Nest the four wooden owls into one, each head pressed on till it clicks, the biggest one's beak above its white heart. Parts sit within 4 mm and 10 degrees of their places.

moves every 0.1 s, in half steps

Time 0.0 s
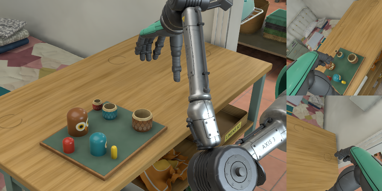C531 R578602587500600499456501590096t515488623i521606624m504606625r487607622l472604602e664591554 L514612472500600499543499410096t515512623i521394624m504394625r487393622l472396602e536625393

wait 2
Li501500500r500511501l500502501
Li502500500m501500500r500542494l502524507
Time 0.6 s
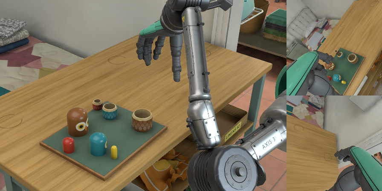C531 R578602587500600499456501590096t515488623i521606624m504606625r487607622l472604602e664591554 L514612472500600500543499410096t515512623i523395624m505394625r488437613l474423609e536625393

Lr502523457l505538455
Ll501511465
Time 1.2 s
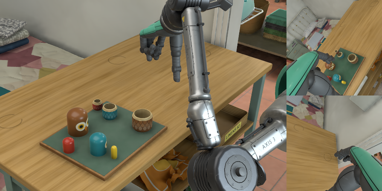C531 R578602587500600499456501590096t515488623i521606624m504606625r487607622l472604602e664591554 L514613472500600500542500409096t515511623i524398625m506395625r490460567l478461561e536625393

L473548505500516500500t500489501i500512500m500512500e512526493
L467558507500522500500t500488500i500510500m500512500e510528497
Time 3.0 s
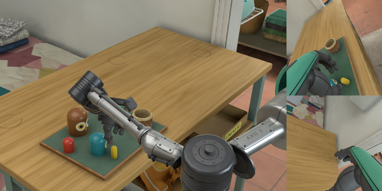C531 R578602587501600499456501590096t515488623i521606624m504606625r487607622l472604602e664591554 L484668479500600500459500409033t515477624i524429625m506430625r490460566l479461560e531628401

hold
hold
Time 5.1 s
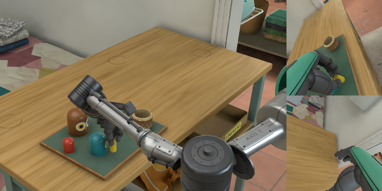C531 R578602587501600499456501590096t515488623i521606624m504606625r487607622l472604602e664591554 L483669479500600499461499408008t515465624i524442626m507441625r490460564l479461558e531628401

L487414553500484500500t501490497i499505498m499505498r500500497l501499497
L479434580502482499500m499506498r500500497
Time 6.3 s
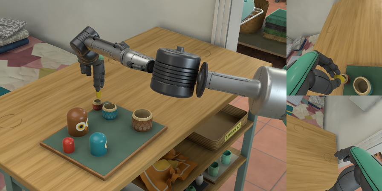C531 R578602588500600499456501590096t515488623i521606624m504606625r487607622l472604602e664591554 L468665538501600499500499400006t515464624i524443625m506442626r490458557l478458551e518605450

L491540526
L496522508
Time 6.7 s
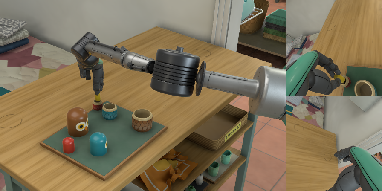C531 R578602587500600499456501590096t515488623i521606624m504606625r487607622l472604602e664591554 L467669540501600500501500400006t515464624i524443625m506441625r490458556l478458551e519607454

hold
L499512498503498503500
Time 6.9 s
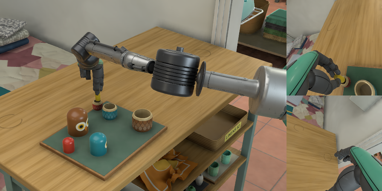C531 R578602587500600499456501590096t515488623i521606624m504606625r487607622l472604602e664591554 L467669540501600500501500400006t515464624i524443625m506441625r490458556l478458551e519607454

L499522496504498505500
L498528494
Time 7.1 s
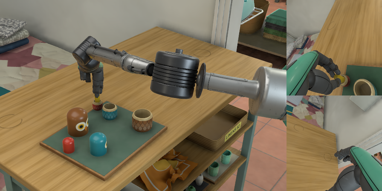C531 R578602587500600499456501590096t515488623i521606624m504606625r487607622l472604602e664591554 L467672540499600502502502400006t515464624i524443625m506441625r490458556l478458551e519608453

L500524497501500502500t500490497i499505498m499506497r500499500
L500518500501500502500t500497499i500502499m500502499
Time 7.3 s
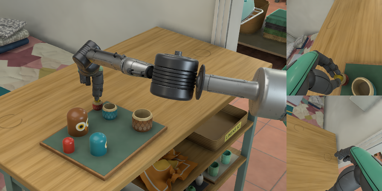C531 R578602587501600499456501590096t515488623i521606624m504606625r487607622l472604602e664591554 L467674539499600502502502400007t515464624i524443625m506441625r490458556l478458551e518609452

L501510502t500501500i500499500m500499500r500501500
Lt500501500i500498500m500498500r500501500
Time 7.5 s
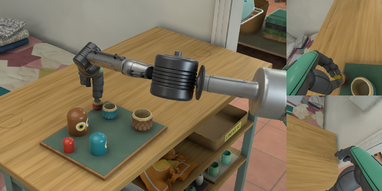C531 R578602587501600499456501590096t515488623i521606624m504606625r487607622l472604602e664591554 L467675540498600502502502400009t515466624i524442625m506440626r490458556l478458551e518609452

Lt500501500i500498500m500498500
Lt500502500i500498500m500498500
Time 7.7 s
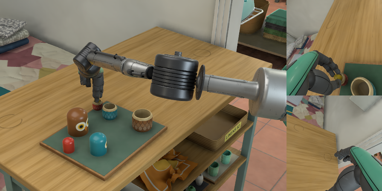C531 R578602587500600499456501590096t515488623i521606624m504606625r487607622l472604602e664591554 L467675540498600502502502400011t515466624i524441625m506439626r490458556l478458551e518609452

Lt500505500i500494500m500494500r500500501l500501501
Lt500507500i500492500m500494500r500502503l500502504
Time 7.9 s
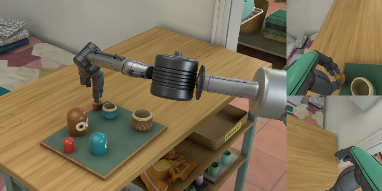C531 R578602587500600499456501590096t515488623i521606624m504606625r487607622l472604602e664591554 L467675540498600502502502400017t515469624i524438625m506436625r490458557l478459552e518609452

Lr500501506l500501503
Lt500503500r500501504l501502503
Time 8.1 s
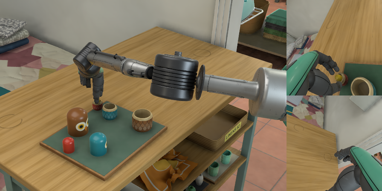C531 R578602587500600499456501590096t515488623i521606624m504606625r487607622l472604602e664591554 L467675540498600502502502400024t515473624i524433625m506433626r490460561l478460555e518609452

Lr500500503l501501504
Li499500500r500500502
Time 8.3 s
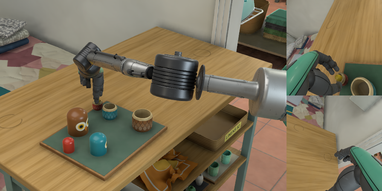C531 R578602587500600499456501590096t515488623i521606624m504606625r487607622l472604602e664591554 L467675540498600502502502400025t515473624i524433625m506433626r490460562l479461557e518609452

L500486497t500505500i499496500m500496500r500500502l500499503
L498464491t500510500i500490500m500490500r500500502l500500502
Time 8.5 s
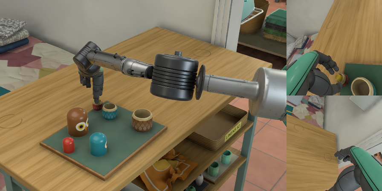C531 R578602587501600499456501590096t515488623i521606624m504606625r487607622l472604602e664591554 L467673539498600502502502400030t515475624i523431625m506431626r490460564l479461559e518609452

L494442471500498500500t500510500r500500502
L488432442500492500500i500494500r500500502
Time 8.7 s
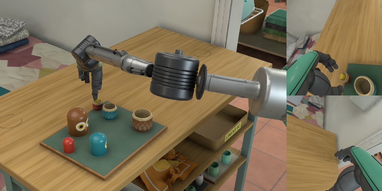C531 R578602588501600499456501590096t515488623i521606624m504606625r487607622l472604602e664591554 L466667536498600502503502400043t515482624i524424625m506424626r490460565l478461559e518607449

L479440413499486498500
L472460395499482498500
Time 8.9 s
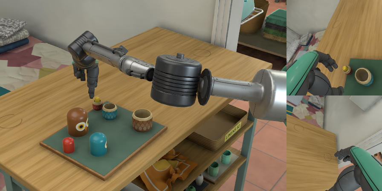C531 R578602587500600499456501590096t515488623i521606624m504606625r487607622l472604602e664591554 L464661527498600502509502400046t515483624i524423625m506423626r490460566l478461559e518605441

L470478387499480498500
L472488385497480497500
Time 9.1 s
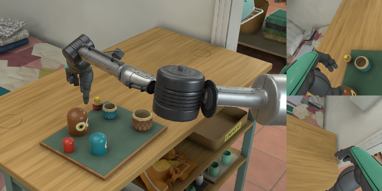C531 R578602587500600499456501590096t515488623i521606624m504606625r487607622l472604602e664591554 L460660515498600502516502401046t515484624i524423625m506423626r490460566l478461559e519606431

L472490385497480497500
L471492384497480497500
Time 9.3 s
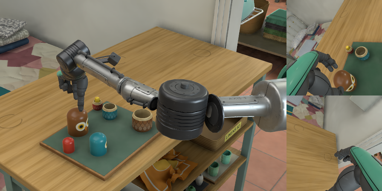C531 R578602587500600499456501590096t515488623i521606624m504606625r487607622l472604602e664591554 L457659504499600501523501403046t515484624i524423625m506423626r490460566l478461559e520610423

L472508388499480498500
L474534397497480500500
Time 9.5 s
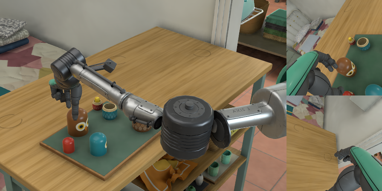C531 R578602587500600499456501590096t515488623i521606624m504606625r487607622l472604602e664591554 L455660493500600501529501404046t515484624i524423625m506423626r490460566l478461559e522616416

L480554423497484500500
L488556458497490500500
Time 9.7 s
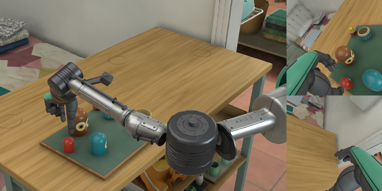C531 R578602587500600499456501590096t515488623i521606624m504606625r487607622l472604602e664591554 L453666486500600501534501406046t515484624i524423625m506423626r490460566l478461559e524621411

L494544484499494498500
L499522496
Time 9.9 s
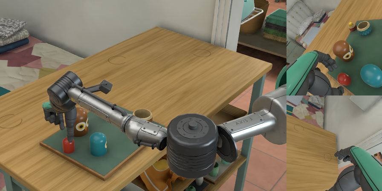C531 R578602587501600499456501590096t515488623i521606624m504606625r487607622l472604602e664591554 L452670485500600500536500407046t515484624i524423625m506423626r490460566l478461559e525623410

hold
hold
hold
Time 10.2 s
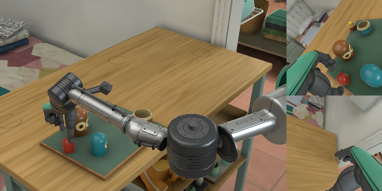C531 R578602587500600499456501590096t515488623i521606624m504606625r487607622l472604602e664591554 L452670485500600500536500407046t515484624i524423625m506423626r490460566l478461559e525623410

hold
hold
L500510503498500501500t500496500i500501500m500502500
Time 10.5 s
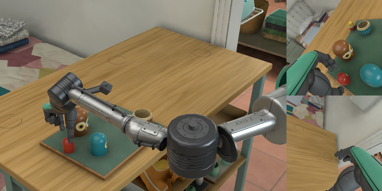C531 R578602587501600499456501590096t515488623i521606624m504606625r487607622l472604602e664591554 L452670485500600500536500407046t515484624i524423625m506423626r490460566l478461559e525623410

L501522504498502501500t501490499i500504500m500505499r500500499l500500499
L501532504t500496500m500504500r500500501l501500500
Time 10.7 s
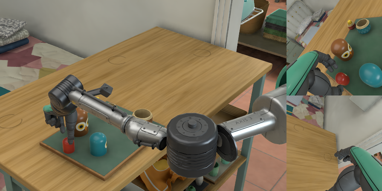C531 R578602587500600499456501590096t515488623i521606624m504606625r487607622l472604602e664591554 L452673485500600499535499406037t516478624i524425625m506426625r490460565l478461559e525622411

L500532503t500489498i500506499m500506498r500500499l501499499
L500528500t499500500i500502500m500501500r500500501l500500501
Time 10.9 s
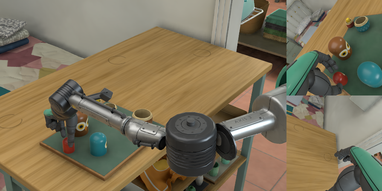C531 R578602587501600499456501590096t515488623i521606624m504606625r487607622l472604602e664591554 L452676486500600499535499406030t515474624i524428625m506429624r490460565l479461559e524622411

L502522499t500498500i500504500m500504500
L502514499t500500501i500504500m500503501
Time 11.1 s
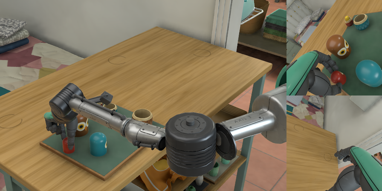C531 R578602587501600499456501590096t515488623i521606624m504606625r487607622l472604602e664591554 L452678485500600499535499406030t515475624i524430625m506430625r490460566l478461560e524622411

Lm500504500
Lt500502500i500504500m500499500
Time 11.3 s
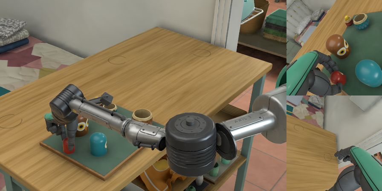C531 R578602587500600499456501590096t515488623i521606624m504606625r487607622l472604602e664591554 L452679486500600499535500406028t515475624i524432625m506432625r490460566l478461560e524622411

Li500504500m500499500
Lt501492498i500502499m500504499r500500499l501500499
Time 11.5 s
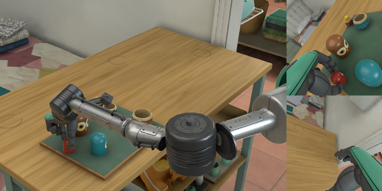C531 R578602587500600499456501590096t515488623i521606624m504606625r487607622l472604602e664591554 L452679486500600499535499406029t515477624i524434625m506431625r490460566l478461560e524622411

L499488498t502476493i499507497m500511496r500500497l501500498
L499468498t503474492i499509497m500512496l501500497
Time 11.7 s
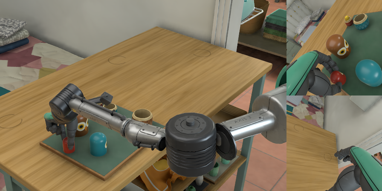C531 R578602587501600499456501590096t515488623i521606624m504606625r487607622l472604602e664591554 L452677485500600499535499406025t515472623i524433625m506432625r490460565l479461559e524622411

L501438504t502475492i498512497m499512496r500500497
L505412512t503474491i498513497m499513495r500500497l501500497
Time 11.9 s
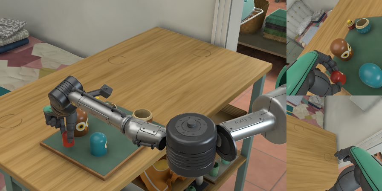C531 R578602587501600499456501590096t515488623i521606624m504606625r487607622l472604602e664591554 L452671486500600499535500406024t515472624i524433625m506433625r490460563l479461557e524623411

L510404531t503473491i498514496m499514495r500500497
L516416560t503473490r500500497l500500498
